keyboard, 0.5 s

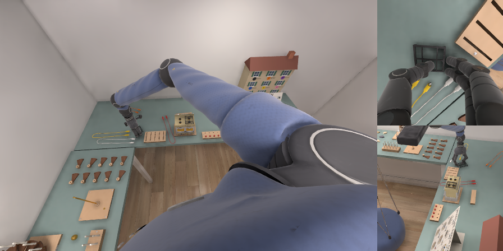R -420 911 626, 0 100 0, 58 0 -82, 26, tips 0 -25 176, 15 23 178, -15 23 178. Base. Camera 934, 0 79 61, 100 0 0

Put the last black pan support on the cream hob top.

> x23 thumb 0 3 0 index 0 -4 0 middle 0 -4 0
